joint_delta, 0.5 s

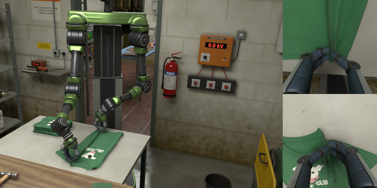R joints 10 17 62 41 -72 95, 579 -242 817, 0 0 -100, -44 -90 0, 0, tips 0 -10 144, 12 5 146, -12 5 146. L joints -54 -16 99 38 -66 107, 206 -60 818, 0 -1 -100, -44 -90 1, 0, tips 0 7 145, 12 -7 146, -12 -7 146. Torso joints 749. Base. Camera 2044 -65 1768, -93 15 -33, 15 99 4

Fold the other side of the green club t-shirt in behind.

R489500518495492521500t500524487i500481490m500481490 L516488524495478499500t500476486i500520490m500518491 B500500500
